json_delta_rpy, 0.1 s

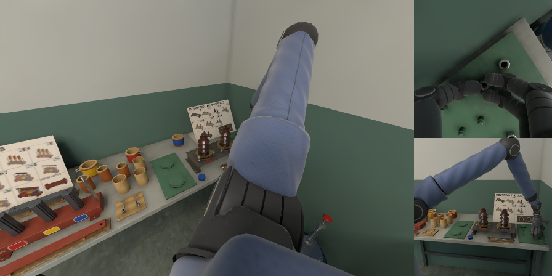R 78 -1095 5, -9 -13 -99, -26 96 -10, 4, tips 0 -15 158, 15 12 160, -15 10 159. Base. Head -68 32. Camera 85 -93 640, 32 -78 -53, -93 -38 0

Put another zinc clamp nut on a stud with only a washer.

{"arm": {"grip": 0.00}}
